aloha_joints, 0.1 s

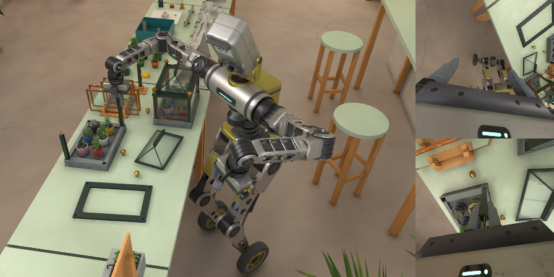R joints 35 90 -37 102 -90 88 148, 355 -478 173, 0 1 -100, -70 72 0, 16. L joints -35 117 51 83 -54 100 -162, 419 375 382, 0 -26 -97, 0 -97 26, 110. Torso joints 398. Base. Camera 994 979 1315, -48 -58 -66, -79 61 4
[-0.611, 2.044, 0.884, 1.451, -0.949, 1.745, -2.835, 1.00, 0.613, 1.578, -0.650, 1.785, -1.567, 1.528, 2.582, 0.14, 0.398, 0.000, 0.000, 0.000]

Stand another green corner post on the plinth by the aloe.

[-0.611, 2.044, 0.884, 1.451, -0.949, 1.745, -2.835, 1.00, 0.605, 1.577, -0.658, 1.785, -1.571, 1.510, 2.582, 0.00, 0.398, 0.000, 0.000, 0.000]
